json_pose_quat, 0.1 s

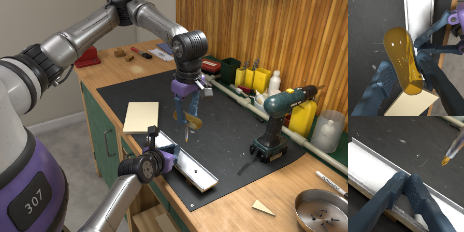R 382 351 906, 22 91 -36, 97 -23 1, 0. L 418 363 1031, -1 3 -100, -47 -88 -2, 29. Camera 571 -353 1513, -22 81 -55, 97 26 0
{"right": {"position": [0.382, 0.351, 0.906], "rotation": [0.348, -0.644, -0.514, -0.447], "gripper": 0.000}, "left": {"position": [0.418, 0.363, 1.031], "rotation": [0.013, -0.969, 0.245, 0.009], "gripper": 0.029}}

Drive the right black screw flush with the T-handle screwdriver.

{"right": {"position": [0.383, 0.351, 0.892], "rotation": [0.343, -0.652, -0.515, -0.439]}, "left": {"position": [0.438, 0.341, 1.027], "rotation": [0.012, -1.000, 0.016, 0.012], "gripper": 0.000}}
